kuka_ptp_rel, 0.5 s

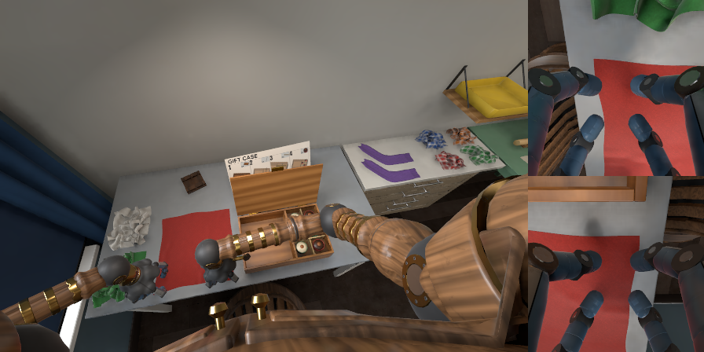R joints 22 33 -112 106 31 -92 -39, 295 123 66, 0 0 -100, -70 72 0, 50, tips 0 -35 179, 35 0 179, 0 34 179, -35 0 179. L joints 93 73 -147 123 37 -60 -81, 298 397 68, 0 0 -100, 71 70 0, 50, tips 0 35 179, 34 0 179, 0 -34 178, -34 1 179. Torso joints 577. Base. Camera 104 -10 1010, 55 -11 -83, -19 -98 0

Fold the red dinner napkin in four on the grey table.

R: PTP_REL {A1 -0.10, A2 -0.20, A3 -0.24, A4 -0.94, A5 -0.24, A6 0.83, A7 -0.19}
L: PTP_REL {A1 0.60, A2 -1.12, A3 0.10, A4 -1.27, A5 0.11, A6 0.05, A7 -1.43}
L: GRIP(50.1)
